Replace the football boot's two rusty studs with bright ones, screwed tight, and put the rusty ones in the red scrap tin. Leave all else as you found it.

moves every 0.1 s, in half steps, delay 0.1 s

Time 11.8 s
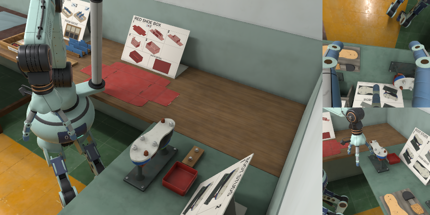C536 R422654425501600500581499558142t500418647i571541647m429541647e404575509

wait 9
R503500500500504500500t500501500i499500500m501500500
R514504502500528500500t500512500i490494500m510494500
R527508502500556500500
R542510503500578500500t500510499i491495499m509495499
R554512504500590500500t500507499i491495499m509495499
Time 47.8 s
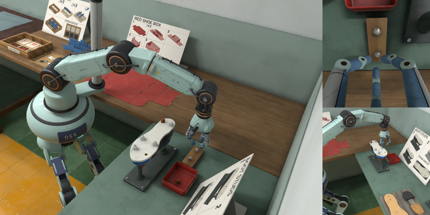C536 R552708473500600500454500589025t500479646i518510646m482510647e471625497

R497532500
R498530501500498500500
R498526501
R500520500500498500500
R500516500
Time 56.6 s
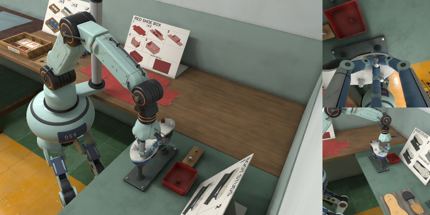C536 R498683432500600501401500486011t500486646i512507646m489507647e435594486

R500502500498588501500
R500502500500562500500
R502502499500534500500
hold
hold
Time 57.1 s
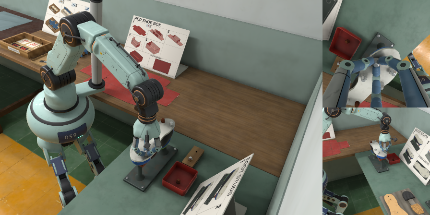C536 R498683432500600500411500545011t500486646i512507646m489507647e435594486

hold
R499502498500496500500t500504498i494497497m507495496
R499502498500488500500t500499500i499500500m501500500
R499500498500454500500t500498500i502501500m498501500
R499500498500416500500t500496500i504502500m497502500
R500500500500400500500
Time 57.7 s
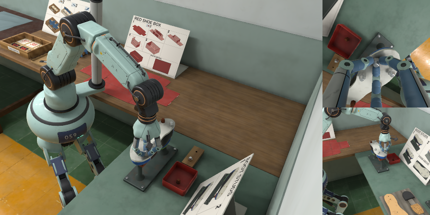C536 R498683432500600500405500531014t500484646i513508647m487507647e435594486

R500500500500396500500m498502500
R500498500500396500500
R500500500500396500500i501501500m498502500
R500500500500398500500t500499500
R500500500500398500500
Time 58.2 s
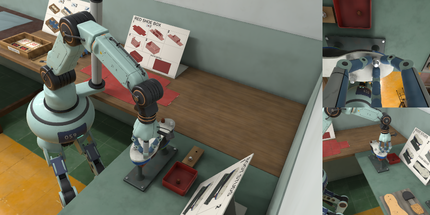C536 R498683432500600500420500440021t500482646i516510646m484510647e435594487

R500500500501398502500t500499501m499500500
R500500500501398502500
R502500499500400500500i501500500
R500500500500398500500
R500500500500398500500
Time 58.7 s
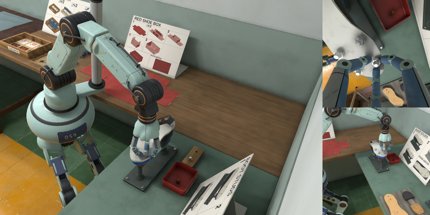C536 R498683432500600500505500400024t500480647i517510646m483510647e435594486

R500500500501398502500
R500500500501400502500
R500500500500398500500
R500500500500398500500
R500500500501400502500
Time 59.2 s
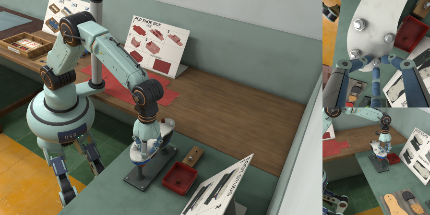C536 R498683432500600500585500447024t500480647i518510646m482510647e435594487

R500500500501398502500
R500500500500396500500
R500500500500398500500
R500500500500398500500
R500500500500396500500
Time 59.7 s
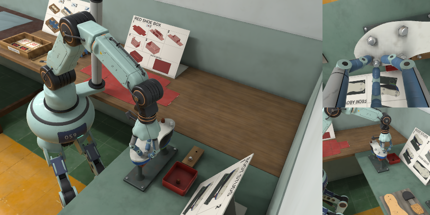C536 R498683432500600500592500540024t500480647i518510646m482510647e435594486

R500500500500398500500
R500500500500398500500
R500502500500400500500
R500502500500420500500
R500502500500438500500
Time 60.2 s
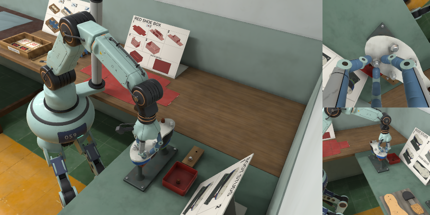C536 R498683432501600500520500598024t500480647i518510646m482510647e435594486

R500500500500468500500
hold
hold
Rt500506500i496498500m505497500
R500500500500502500500
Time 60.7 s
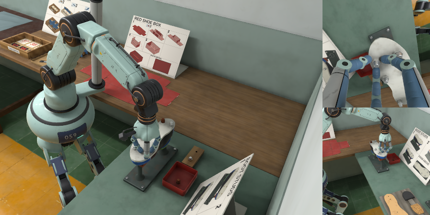C536 R498683432501600500491500600024t500481647i517510646m483510647e435594486

R500500500500508500500t500506499i496498500m505497499
R500500500500522500500t500506499i496498500m505497499
R500500500500558500500t500501499i496498500m501499499
R500500500500592500500t500501499i499499499m502499499
R501502502500604500500t500505497i494496496m507495496
